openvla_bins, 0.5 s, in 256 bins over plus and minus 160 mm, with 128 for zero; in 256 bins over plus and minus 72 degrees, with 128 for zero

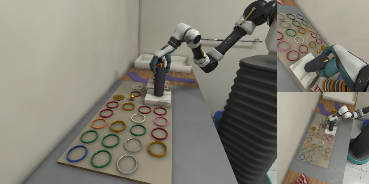R 120 -116 764, -2 89 45, -98 6 -16, 52, tips 14 12 125, 23 79 125, 6 79 125, -10 41 58, -22 42 52. Base. Camera 438, 2 -89 -45

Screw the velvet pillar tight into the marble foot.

127 129 128 127 147 137 150 126 117 129 128 134 128 128 134 129 128 128 129 128 128 128 128 128 128
